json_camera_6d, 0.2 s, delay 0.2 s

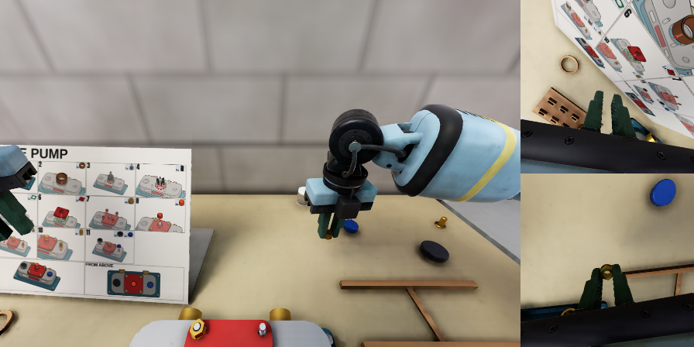R 143 121 392, 0 85 52, 100 -5 8, 16. L -386 85 290, 0 86 52, 87 -26 43, 14. Base. Camera 407, 0 -86 -51
{"right": {"position": [0.143, 0.121, 0.392], "rotation": [-0.093, -0.519, 0.850, 0.996, -0.050, 0.079], "gripper": 0.016}, "left": {"position": [-0.386, 0.085, 0.290], "rotation": [-0.498, -0.449, 0.742, 0.867, -0.257, 0.427], "gripper": 0.014}, "base": [0.000, 0.000, 0.000]}

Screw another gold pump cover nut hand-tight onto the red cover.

{"right": {"position": [0.080, 0.143, 0.322], "rotation": [-0.592, -0.412, 0.693, 0.806, -0.303, 0.508], "gripper": 0.000}, "left": {"position": [-0.386, 0.085, 0.290], "rotation": [-0.498, -0.449, 0.742, 0.867, -0.257, 0.427], "gripper": 0.014}, "base": [0.000, 0.000, 0.000]}
